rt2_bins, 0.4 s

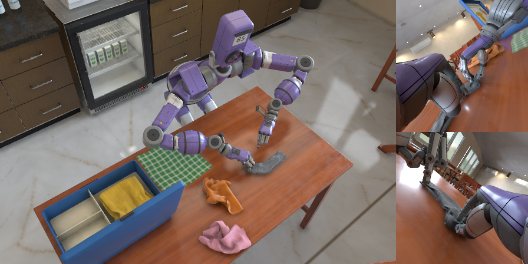R 513 -121 21, 39 29 -87, 74 46 49, 5, tips 15 38 123, 21 57 125, 4 58 125, -12 53 122. L 472 -18 58, 28 -45 -85, -45 72 -53, 0, tips 21 -44 80, 17 -48 125, 6 -43 74, -10 -40 66. Base. Camera 1143 -976 1486, -50 41 -77, 61 80 3

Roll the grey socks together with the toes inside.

0 129 128 129 125 133 128 237 128 127 128 128 129 128 128 128 128 128 128 128 128 128 128 128 128 128 255 128 128 128 128 128 128 128 128 128 128 128 128 128 128 128
